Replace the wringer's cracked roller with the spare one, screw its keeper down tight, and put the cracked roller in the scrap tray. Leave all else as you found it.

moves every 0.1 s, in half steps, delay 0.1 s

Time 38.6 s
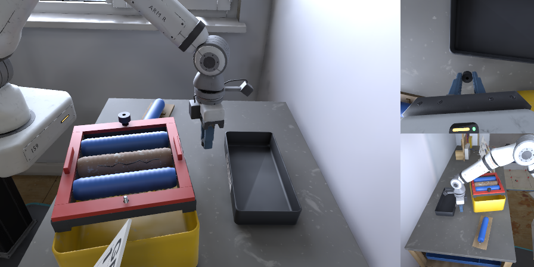C536 R505616396499600500520500402024e428504409

R500516500
R500504500
hold
hold
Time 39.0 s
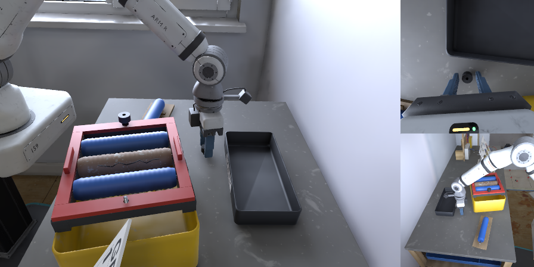C536 R505620396500600500520500402040e430506409

hold
R500474500
R500446500500508500500
R497414499500542500500
R497398499500576500500
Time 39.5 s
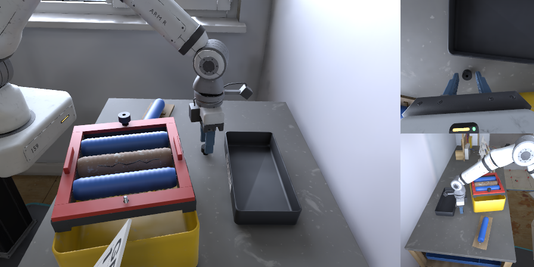C536 R505614396500600500518500402040e428504409

R500388500500598500500
R498388501501606502500
R495392499501610502500
R490400494501610502500
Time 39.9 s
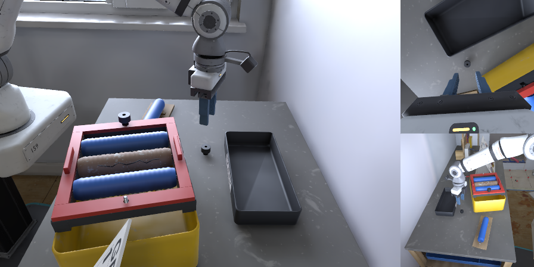C536 R505595396501600500465500406040e419496411

R478416490498610501500
R465436484498610501500
R453454479500610500500
R442468474501610502500
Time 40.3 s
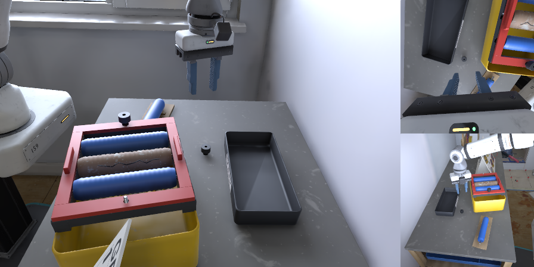C536 R500574394500600500405500469040e411491411

R431484471501610502500
R425494468499610503500
R421498466498610501500
R422500463498610501503
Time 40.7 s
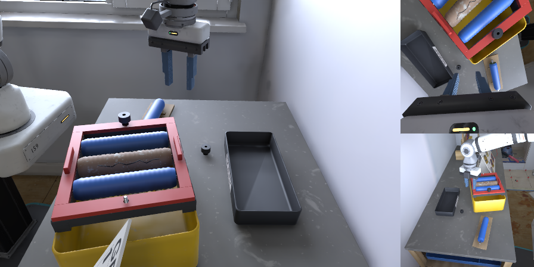C536 R487570388500600501412500547040e400485411

R420500464500610500500
R421502466500610500500
R424508466499606503500
R430516469499596503500
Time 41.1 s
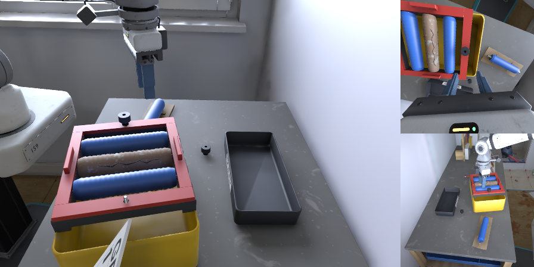C536 R470570380501600501472500596043e387480411

R455526480499562503500
R481528492500528500500
R497522499
R500510500
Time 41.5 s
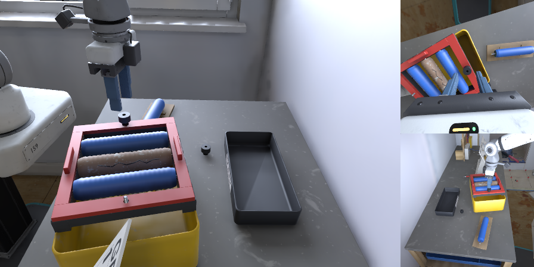C536 R460575376500600501519499598043e382479411

hold
R500500500
hold
R500500500
hold
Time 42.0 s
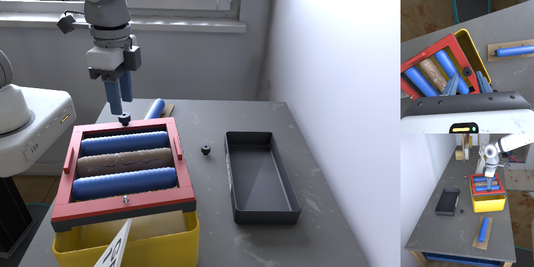C536 R460576376500600501520499598043e382479411

hold
R500516500
R502530499498500501500
R502536499
R500532500500500500460
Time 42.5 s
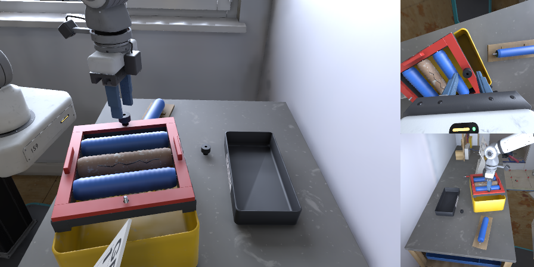C536 R460578376500600500519499598043e383479410

R498518501500500500460
R500506500500500500460
hold
hold
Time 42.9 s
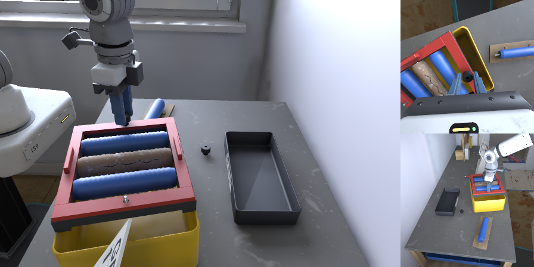C536 R460584376500600500519500598023e385480410

hold
R500500500500492500500
R500500500500452500500
R500500500502406499500
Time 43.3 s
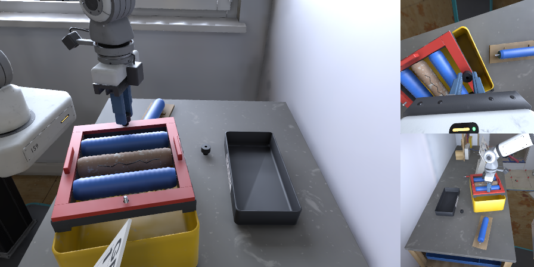C536 R460584376500600500519500598022e385480410

R500500500502380499500
R500500500502376499500
R500500500502376499500
R500500500502376499500
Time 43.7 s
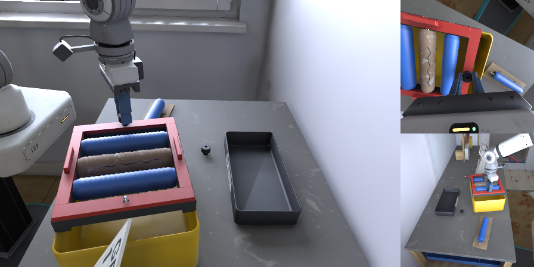C536 R460584376500600499444500583022e385480410

R500500500502376499500
R500500500504376500500
R502500499504376500500
R502500499503376501500
